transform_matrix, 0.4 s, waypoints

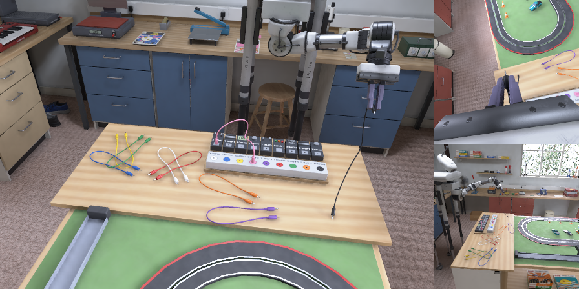R 800 282 397, 62 0 -78, -1 -100 -1, 12. Base. Camera 1771 -43 890, -80 -12 -58, -17 99 2
matrix: 0.784 -0.008 0.621 0.800 -0.011 -1.000 0.001 0.282 0.621 -0.008 -0.784 0.397; gripper: 0.012
base: 0.000 0.000 0.000

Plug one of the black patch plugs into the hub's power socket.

matrix: 0.827 0.032 0.561 0.814 0.021 -0.999 0.026 0.254 0.562 -0.009 -0.827 0.487; gripper: 0.000
